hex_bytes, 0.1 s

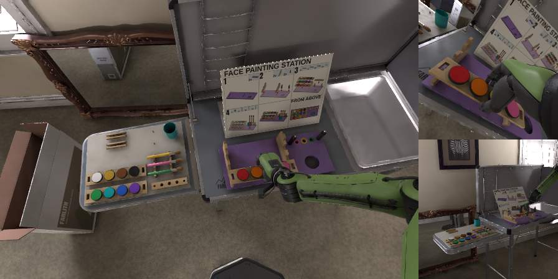R 181 822 239, 1 100 1, -18 -1 98, 47, tips 14 14 124, 24 77 125, 6 77 125, -10 43 56. Base. Camera 1691, -2 91 41, 100 2 0

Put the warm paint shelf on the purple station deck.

7FE800819800800800A8A800800800800800800800800800800800800800800800
